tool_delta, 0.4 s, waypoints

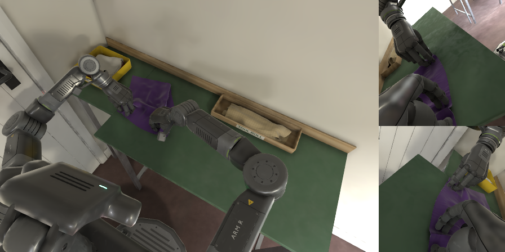R -84 759 444, -1 100 1, -82 -1 57, 25, tips 15 27 124, 24 67 125, 6 67 125, -10 40 66, -21 39 60. L -245 760 535, 2 100 -1, -90 2 44, 22, tips 15 -29 124, 23 -65 126, 6 -66 125, -10 -41 66, -21 -40 59. Base. Camera 775, 3 85 52, 100 -4 0

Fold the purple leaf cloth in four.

R500505501499500500488t500505500i500492500m500494500r500500499l499501499 L500500501500500500487t500495500i500509500m500508500r500500500l500500499 B500501500
